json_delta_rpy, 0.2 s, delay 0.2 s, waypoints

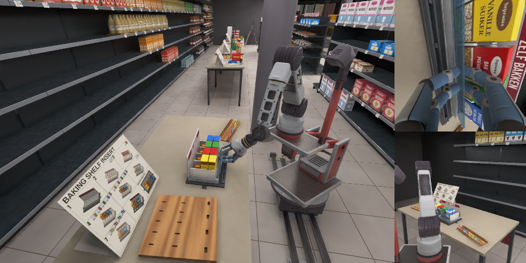R 868 29 65, 56 -48 -67, 51 -43 74, 2, tips 18 -7 145, 18 11 147, -18 11 148, -18 -7 146. Base. Camera 1408 766 747, -41 -77 -49, -87 48 -4

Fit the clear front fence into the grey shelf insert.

{"arm": {"position": {"x": 1.4, "y": -0.5, "z": 8.4}, "rotation": {"roll": -2.0, "pitch": -3.0, "yaw": 0.5}, "grip": 0.08, "thumb": {"thumb_x": 0.0, "thumb_y": -5.3, "thumb_z": 0.1}, "index": {"index_x": 0.0, "index_y": 3.2, "index_z": -1.3}, "middle": {"middle_x": 0.0, "middle_y": 3.1, "middle_z": -1.4}, "ring": {"ring_x": 0.0, "ring_y": -5.4, "ring_z": 0.1}}, "base": {"forward": -0.1, "left": 0.1, "turn_left": 0.0}}
